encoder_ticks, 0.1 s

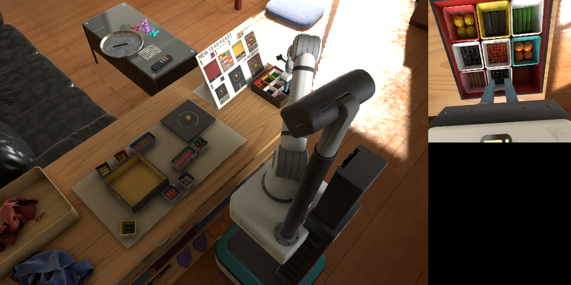R joints 55 51 86 0 43 -55, 416 -504 61, 0 -1 -100, 0 -100 1, 21. Torso joints 494. Base. Camera -212 643 1308, 42 -41 -81, -70 -71 0
2671,2625,3027,2045,2533,1424,21,494,0,0,2048

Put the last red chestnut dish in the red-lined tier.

2655,2575,3057,2045,2554,1440,21,494,0,0,2048
